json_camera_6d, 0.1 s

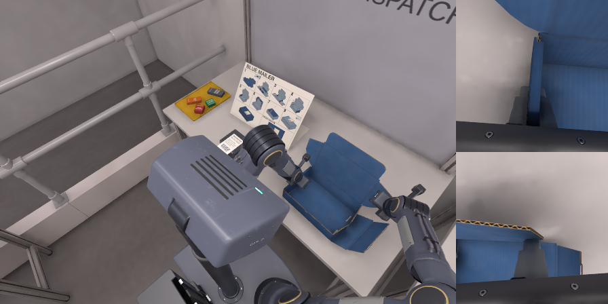R 547 193 885, 23 14 96, 71 65 -26, 0. L 337 127 1127, 46 24 85, 62 59 -51, 9. Base. Camera 1831, -9 -59 -80
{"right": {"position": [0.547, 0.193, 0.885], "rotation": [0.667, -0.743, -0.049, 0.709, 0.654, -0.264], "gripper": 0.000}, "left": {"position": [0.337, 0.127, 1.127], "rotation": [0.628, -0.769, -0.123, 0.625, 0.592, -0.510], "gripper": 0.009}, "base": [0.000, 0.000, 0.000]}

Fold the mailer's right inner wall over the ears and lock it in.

{"right": {"position": [0.571, 0.183, 0.898], "rotation": [0.663, -0.746, -0.056, 0.709, 0.651, -0.271], "gripper": 0.003}, "left": {"position": [0.339, 0.127, 1.130], "rotation": [0.606, -0.779, -0.159, 0.627, 0.591, -0.508], "gripper": 0.007}, "base": [0.000, 0.000, 0.000]}
